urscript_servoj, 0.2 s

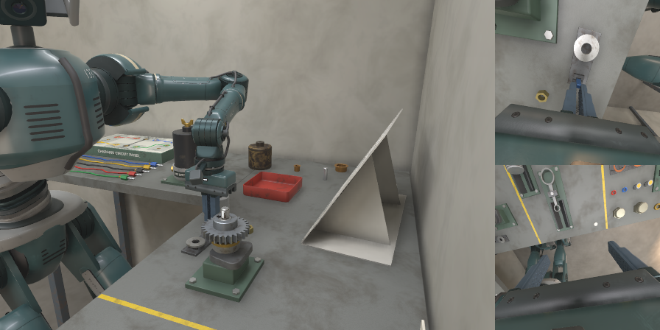R joints 3 123 19 109 -52 98 -153, 331 -368 348, 0 0 -100, 0 -100 0, 110. L joints 89 46 -105 125 81 -77 -15, 348 152 44, -1 0 -100, -100 8 1, 7. Torso joints 354. Base. Camera 709 -505 406, -36 89 -29, 93 38 -1
servoj([0.0529, 2.1390, 0.3391, 1.9021, -0.9000, 1.7086, -2.6776]) # right
rq_move(0) # right
servoj([1.5579, 0.7953, -1.8389, 2.1737, 1.4144, -1.3486, -0.2534]) # left
rq_move(239) # left
set_torso([0.354])
set_base([0.000, 0.000, 0.0000])

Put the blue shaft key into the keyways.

servoj([1.6276, 0.7771, -1.7619, 2.1707, 1.5295, -1.4254, -0.0901]) # left
rq_move(255) # left
set_base([0.000, 0.000, 0.0001])
